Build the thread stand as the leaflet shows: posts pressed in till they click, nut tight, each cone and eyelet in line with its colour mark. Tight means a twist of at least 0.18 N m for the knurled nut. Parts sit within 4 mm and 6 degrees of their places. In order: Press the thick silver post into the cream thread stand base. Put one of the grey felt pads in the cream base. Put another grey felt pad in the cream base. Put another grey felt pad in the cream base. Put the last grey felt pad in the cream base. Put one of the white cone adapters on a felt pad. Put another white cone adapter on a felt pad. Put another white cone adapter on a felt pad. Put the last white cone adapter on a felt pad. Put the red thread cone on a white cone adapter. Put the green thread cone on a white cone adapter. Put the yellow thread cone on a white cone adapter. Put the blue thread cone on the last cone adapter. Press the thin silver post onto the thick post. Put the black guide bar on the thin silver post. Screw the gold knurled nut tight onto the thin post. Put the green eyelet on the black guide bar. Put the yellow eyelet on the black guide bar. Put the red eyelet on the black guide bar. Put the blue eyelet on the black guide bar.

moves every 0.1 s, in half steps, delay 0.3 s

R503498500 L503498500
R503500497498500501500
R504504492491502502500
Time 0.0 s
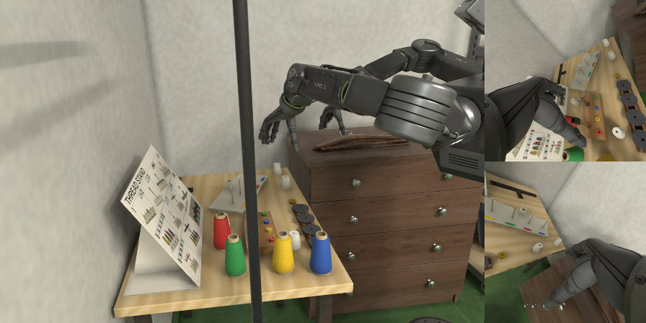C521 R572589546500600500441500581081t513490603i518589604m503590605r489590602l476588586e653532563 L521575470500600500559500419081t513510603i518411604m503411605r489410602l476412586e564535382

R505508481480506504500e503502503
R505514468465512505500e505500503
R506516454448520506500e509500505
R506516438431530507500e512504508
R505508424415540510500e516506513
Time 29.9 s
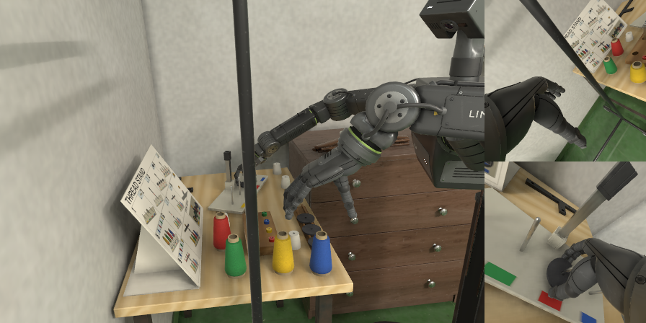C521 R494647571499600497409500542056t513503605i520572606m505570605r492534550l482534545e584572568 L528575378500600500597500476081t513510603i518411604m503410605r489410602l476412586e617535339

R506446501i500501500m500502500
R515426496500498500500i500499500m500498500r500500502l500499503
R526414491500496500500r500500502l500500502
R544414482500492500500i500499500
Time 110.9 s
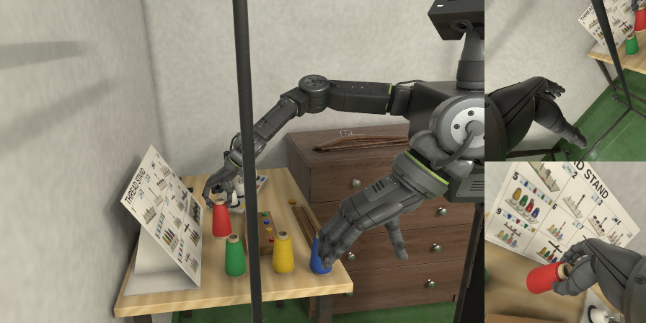C521 R476614474500600500402500519035t513514604i520561605m505562605r492533553l482533547e552548521 L535575348501600500600499490081t513510603i518411604m503410605r489410602l476412586e630535322

R534458611500506500500r500500498l500500498e548474584
R537478622e554484588
R542492628499506498500e559492588
R544498630499506498500r500501498l500501499
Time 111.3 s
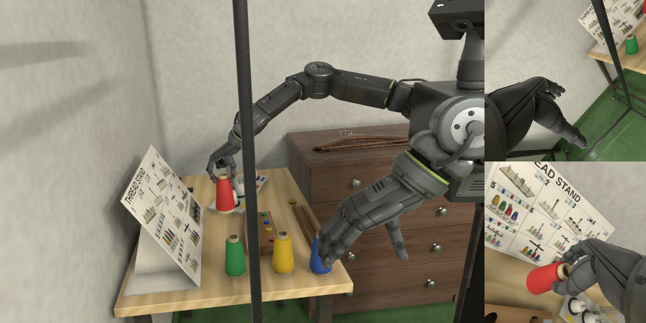C521 R480602489499600500403499523035t513513604i520561605m505561605r492533551l483533545e559542533 L535575348501600500600500490081t513510603i518411604m503410605r489410602l476412586e630535322

R542502631500506497500
R541502632502506499500
R538504632502506499500e568514568
R535504631500506500500r499501499l500501499e566512559
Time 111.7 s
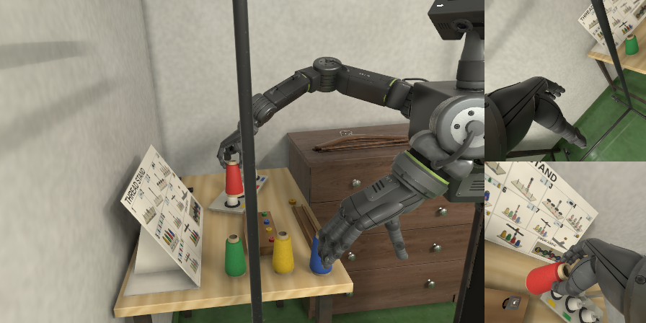C521 R486601510500600500403500526035t513513604i520561605m505561605r492534548l482534544e570541549 L535575348501600500600500490081t513510603i518411604m503410605r489410602l476412586e630535322

R532504631500506500500e563516552
R528502632500506500500e559514544
R521504633500506500500
R515506632502506499500
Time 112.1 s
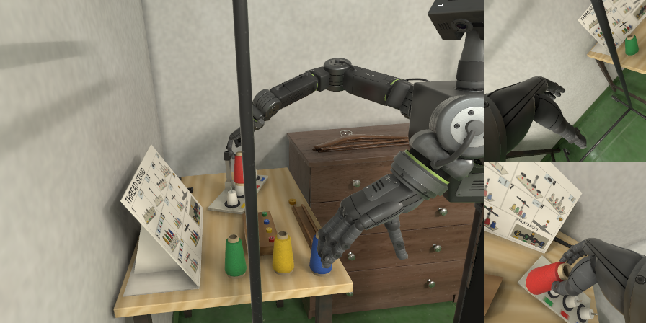C521 R492602533500600500404500529035t513513604i520561605m505561605r492535547l482535543e582544560 L535575348500600500600500490081t513510603i518411604m503410605r489410602l476412586e630535322

R509510625502506499500r500501500
R504512616
R500514595501504502500
R498516574
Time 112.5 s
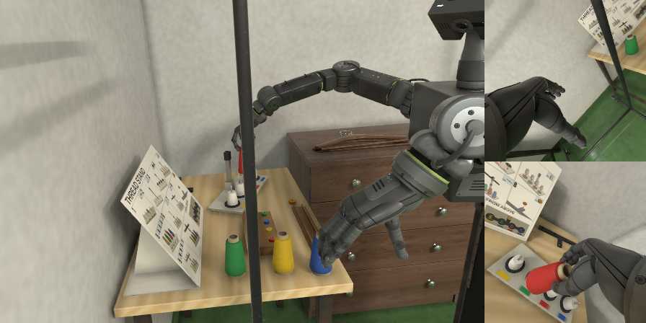C521 R495603555500600500405500532035t513513604i520561605m505561605r491535547l482535543e590547566 L536575348500600500600500490081t513510603i518411604m503410605r489410602l476412586e630535322

R499512550
R500510528
R501504514
hold
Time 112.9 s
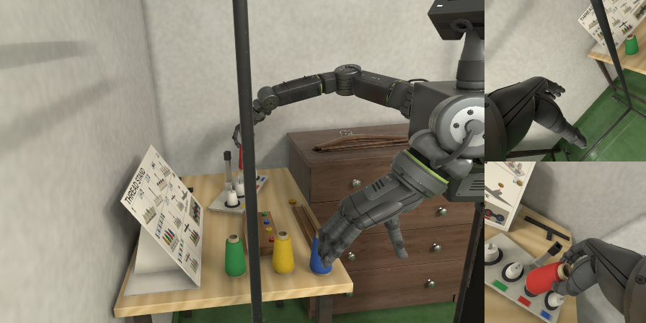C521 R494606569500600500406500534035t513513604i520561605m505561605r491536547l482535543e591550567 L535575348500600500600500490081t513510603i518411604m503410605r489410602l476412586e630535322

hold
hold
R502498499
hold
hold
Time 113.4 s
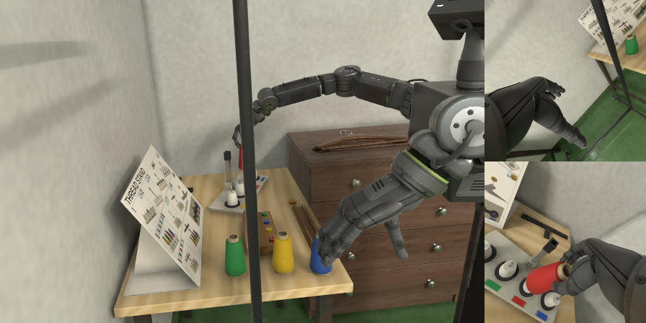C521 R494607571500600500406500534035t513513604i520561605m505561605r491536547l482535543e591550567 L535575348500600500600500490081t513510603i518411604m503410605r489410602l476412586e630535322

hold
hold
R503498497t500512499
hold
hold
R502498499
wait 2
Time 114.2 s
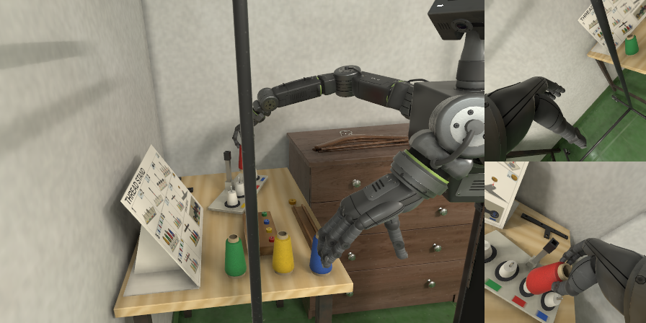C521 R494607571500600500406500534035t512513605i520560605m505561605r491536547l482535543e591550567 L535575348500600500600500490081t513510603i518411604m503411605r489410602l476412586e630535322

R500494497510500497500e492488494
R499492496519500498500
R499492496519500498500
hold
R502504499
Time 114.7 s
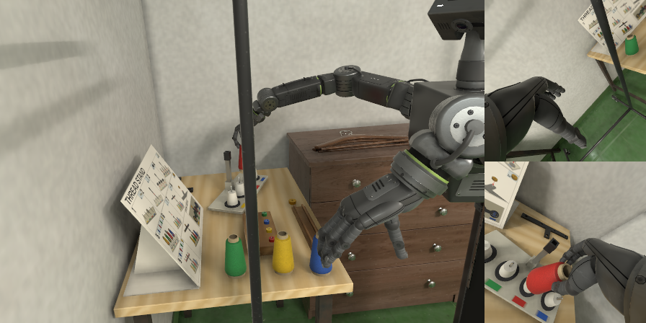C521 R494607571501600503406500534035t512513605i520560605m505561605r491536547l482535543e590549566 L535574348500600500600500490081t513510603i518411604m503410605r489410602l476412586e630535322

R503514500
R503534500
R503554500
R503570500
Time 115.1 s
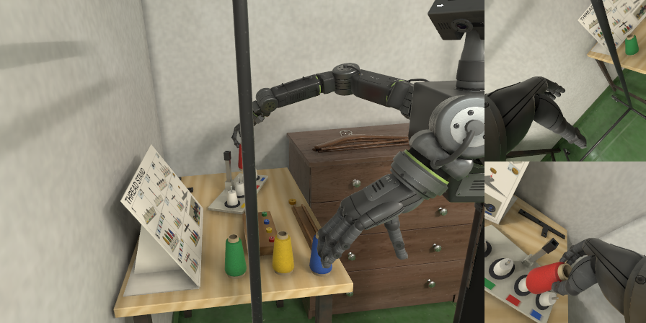C521 R494607571502600510406498534035t512513605i520560605m505561605r491536547l482535543e589549566 L535575348501600500600500490081t513510603i518411604m503410605r489410602l476412586e630535322

R503574500e481520492
R503564500e484518493
R502546499
R502526499
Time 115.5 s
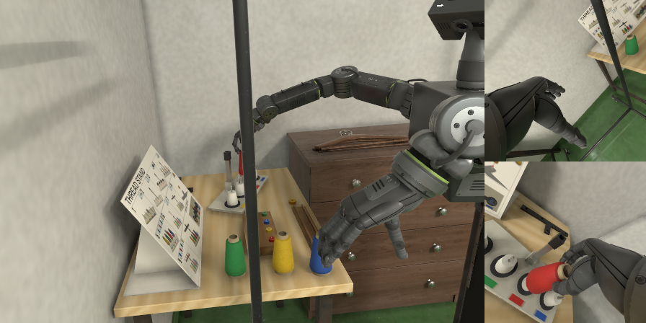C521 R494616571502599510406498534035t512513605i520560605m505561605r491536547l482535543e587552565 L535575348500600500600500490081t513510603i518411604m503410605r489410602l476412586e630535322

hold
R503502500t502513498
hold
hold
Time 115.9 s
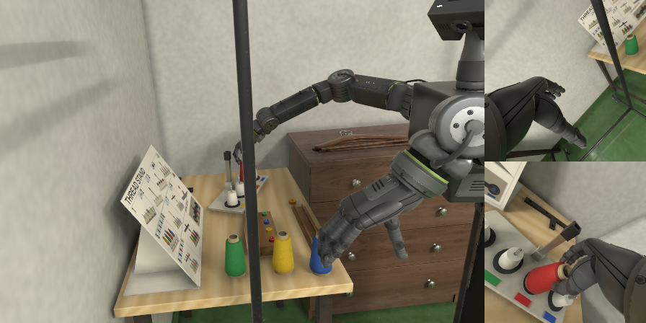C521 R494624571502600510406498534035t512513605i520560605m505561605r491536547l482535543e586554565 L535575348500600500600500490081t513510603i518411604m503410605r489410602l476412586e630535322

Rt501510499i499495499m500496499
Rt500503500i500498500m500499500
Rt500499500i500501500m500501500
Rt500499500i500501500
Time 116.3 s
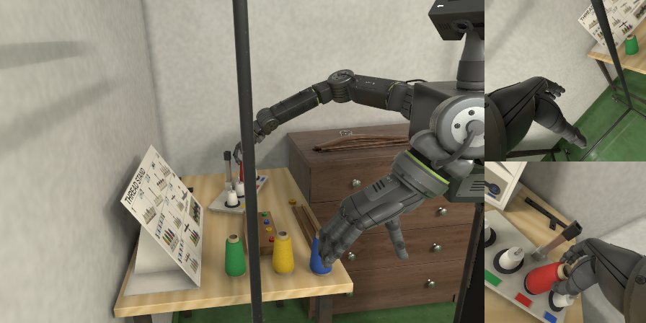C521 R494624571501600510406498534036t512512605i520561606m505561605r491536547l482535543e586554565 L536575348500600500600500490081t513510603i518411604m503410605r489410602l476412586e630535322

Rt500498500i500502500m500502500
Rt500498500i500502500m500503500
R503492500t500495500i500507500m500506500r500500501l500499501
R502482499t500495500i500509500m500508500r500499504l500500502
R502462499500498500500t500497499r500499503l500498504
R502444493500494500500r500499506l500499502
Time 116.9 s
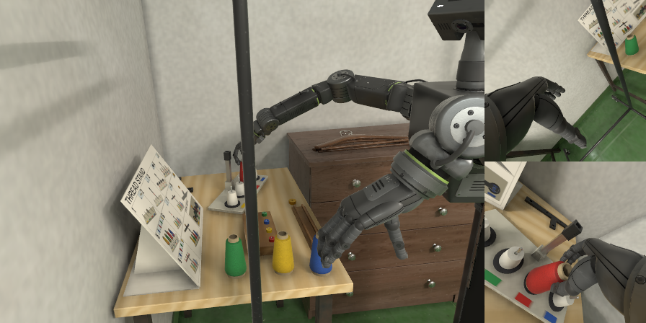C521 R494624571502600510406498534041t512510605i520563606m505564605r491536547l482535543e586554565 L535575348501600500600500490081t513510603i518411604m503410605r489410602l476412586e630535322

R503424482499488498500l501498503
R505414468499482498500r500499504l501499503
R505416447497476500500r500500502
R505428427497472500500e508472501
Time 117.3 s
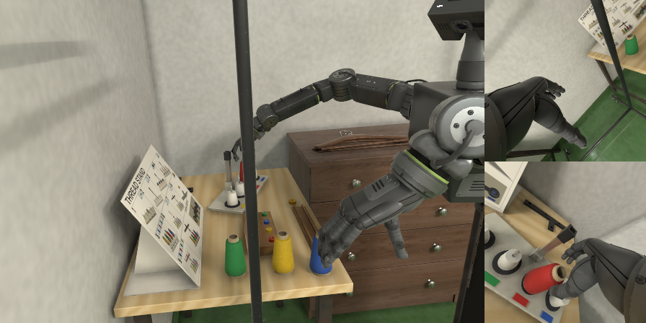C521 R494618570501600510405498532052t512507604i520572606m505571605r492534552l482533546e588552566 L535575348500600500600500490081t513510603i518411604m503410605r489410602l476412586e630535322

R504450404497470500500l500500501e499474496
R505472385496470498500e487480490
R502492372496470498500e477486485
R499504369496468498500e469494481
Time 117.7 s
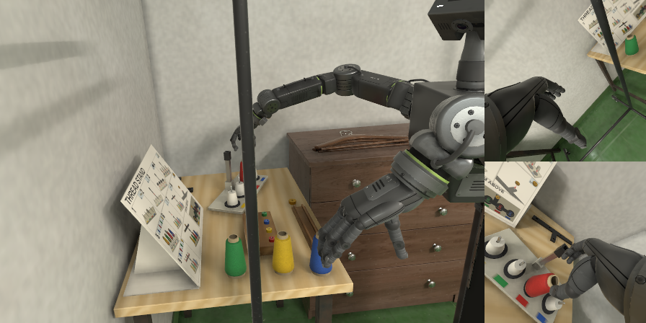C521 R494604561500600509402499518052t512507604i520572606m505571605r492534555l482532549e590547566 L536574348500600500600500490081t513510603i518411604m503411605r489410602l476412586e630535322

R497512366496468498500e459496474
R495516367496468498500e455494470
R492516367496468498500e446494462
R492516367496468498500e446496459
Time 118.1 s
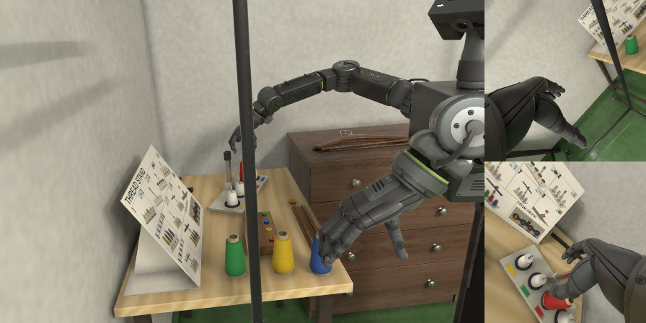C521 R494603539500600507400500500052t512507604i520572606m505571605r492534555l482532550e586546563 L535575348501600500600499490081t513510603i518411604m503410605r489410602l476412586e630535322

R489516367497470500500e441500453
R488516368497470500500e439504447
R488516368497470500500e440504443
R488518368496468498500e437510435
